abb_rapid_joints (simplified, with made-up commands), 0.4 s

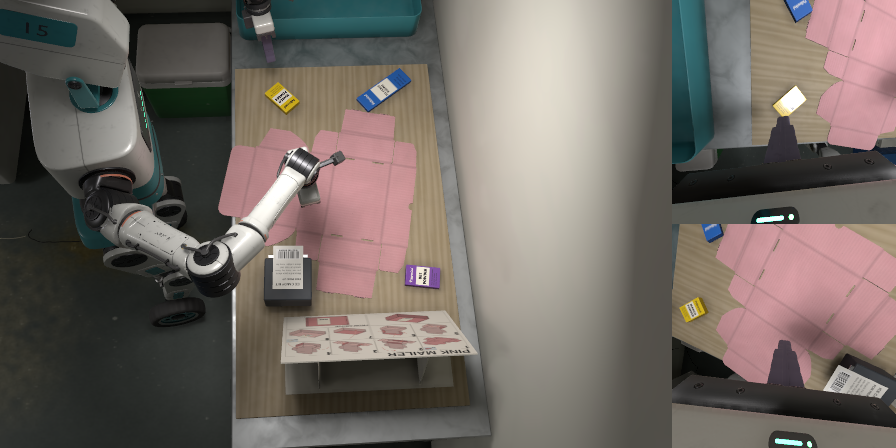R joints 125 46 -126 102 -63 65 43, 478 -204 164, 7 21 -98, 1 -98 -21, 0. L joints 122 46 -124 102 -64 66 44, 479 200 163, 6 -21 -98, -1 -98 21, 0. Torso joints 398. Base. Camera 337 -816 1616, 12 32 -94, 97 -26 4
T_ROB_R: MoveAbsJ [124.6,46.4,-126.5,102.2,-62.7,64.9,43.3], v10, fine, tool0;
T_ROB_R: g_MoveTo 0.0;
T_ROB_L: MoveAbsJ [122.3,46.4,-123.6,101.7,-64.2,66.4,44.4], v10, fine, tool0;
T_ROB_L: g_MoveTo 0.0;
Set_torso [398.2];
Set_base [0.0,0.0,0.0];

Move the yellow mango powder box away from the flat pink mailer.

T_ROB_R: MoveAbsJ [124.6,46.0,-126.4,102.1,-62.7,64.9,43.6], v80, fine, tool0;
T_ROB_L: MoveAbsJ [122.4,46.8,-123.6,101.8,-64.3,66.3,44.1], v80, fine, tool0;
Set_base [0.0,0.0,-3.2];
